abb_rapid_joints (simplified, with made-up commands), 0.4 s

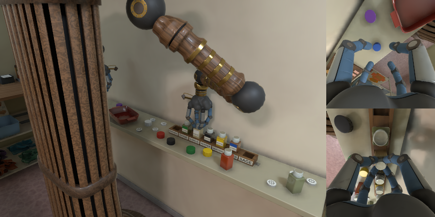R joints 68 54 -112 117 48 -90 100, 508 -226 965, 1 0 -100, 72 -69 1, 27, tips 0 -24 179, 24 0 179, 0 23 179, -22 0 179. L joints -75 -55 81 115 54 -97 100, 441 560 1035, 1 0 -100, 0 -100 0, 75, tips 0 47 179, 47 0 179, 0 -47 179, -47 0 179. Torso joints 575. Base. Camera -485 -783 1531, 71 59 -39, 64 -77 1
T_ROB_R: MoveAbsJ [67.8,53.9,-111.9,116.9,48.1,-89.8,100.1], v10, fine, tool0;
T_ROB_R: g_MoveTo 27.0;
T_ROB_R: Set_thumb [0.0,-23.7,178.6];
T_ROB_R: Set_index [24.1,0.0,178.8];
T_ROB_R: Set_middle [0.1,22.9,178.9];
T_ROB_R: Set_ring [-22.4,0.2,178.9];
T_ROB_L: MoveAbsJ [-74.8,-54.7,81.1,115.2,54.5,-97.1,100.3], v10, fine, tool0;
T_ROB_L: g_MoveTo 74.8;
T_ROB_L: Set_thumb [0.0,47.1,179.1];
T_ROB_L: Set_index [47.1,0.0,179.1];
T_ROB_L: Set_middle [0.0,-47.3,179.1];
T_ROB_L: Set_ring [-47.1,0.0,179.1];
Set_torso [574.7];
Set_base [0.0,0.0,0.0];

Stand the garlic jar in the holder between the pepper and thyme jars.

T_ROB_R: MoveAbsJ [67.9,54.1,-111.4,117.6,48.5,-90.4,100.3], v20, fine, tool0;
T_ROB_R: g_MoveTo 31.5;
T_ROB_R: Set_thumb [0.0,-26.5,178.4];
T_ROB_R: Set_index [26.7,0.0,178.8];
T_ROB_R: Set_middle [0.1,25.6,179.0];
T_ROB_R: Set_ring [-25.1,0.2,179.1];
T_ROB_L: Set_thumb [0.0,47.2,179.1];
T_ROB_L: Set_index [47.2,0.0,179.0];
T_ROB_L: Set_middle [0.0,-47.4,179.1];
T_ROB_L: Set_ring [-47.2,0.0,179.0];
Set_base [0.0,-0.1,0.0];
